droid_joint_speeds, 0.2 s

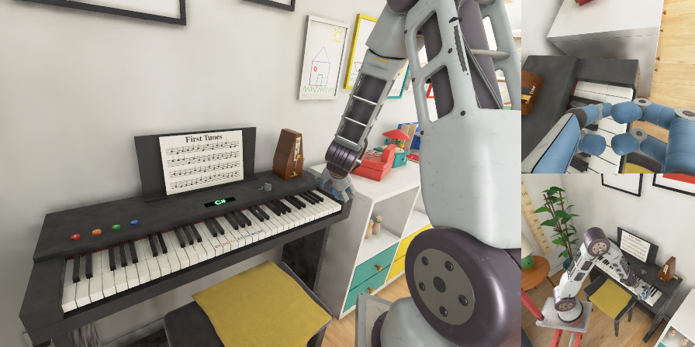R joints 63 28 131 41 -24 100, 510 -525 810, 4 -66 -75, -89 32 -33, 0, tips 0 0 147, 18 12 109, -18 11 108, -18 -11 108. Torso joints 300. Base. Camera 496 288 1189, 31 -86 -40, -93 -37 6

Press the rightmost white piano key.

[0.00, 0.01, -0.01, -0.01, 0.00, 0.01, 1.00, 0.000, 0.000, 0.000, 0.000, 0.000, 0.000, 0.000, 0.000, 0.000, 0.000, 0.000, 0.000, 0.000, 0.000, 0.000, 0.00]
